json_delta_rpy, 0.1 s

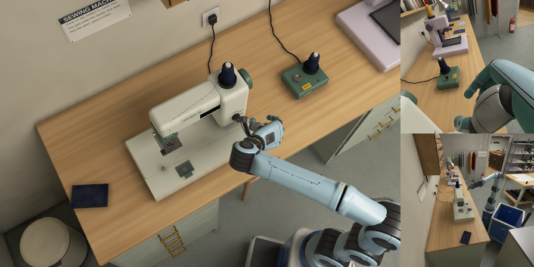R 559 376 1146, 62 33 -71, 44 -90 -4, 23, tips 18 27 148, 18 84 149, 7 52 88, -12 48 79, -25 46 71. Camera -78 388 2432, 38 13 -92, 26 -97 -3

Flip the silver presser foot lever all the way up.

{"arm": {"position": {"x": -15.9, "y": 15.8, "z": -5.7}, "rotation": {"roll": -0.1, "pitch": -0.9, "yaw": 3.9}}}
